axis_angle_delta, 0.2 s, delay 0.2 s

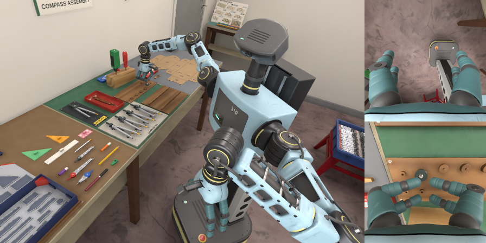R 249 -702 29, 1 1 -100, 76 65 1, 12, tips 19 -14 109, 19 14 109, -19 15 109, -19 -14 109. L 369 289 208, 1 0 -100, 0 -100 0, 112, tips 19 66 131, 19 -66 131, -19 -66 131, -19 66 131. Base. Camera 597 520 731, -37 -69 -62, -91 39 11

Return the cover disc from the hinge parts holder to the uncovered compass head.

right position: -0.4 -0.9 -1.0; rotation: -0.29 0.90 -0.33 0.5; thumb: 0.0 0.0 0.0; index: 0.0 0.0 0.0; middle: 0.0 0.0 0.0; ring: 0.0 -0.1 0.0
left position: 0.0 0.0 0.0; rotation: 0.94 -0.34 0.00 0.1; index: 0.0 0.0 0.0
base: 0.0 0.0 0.0
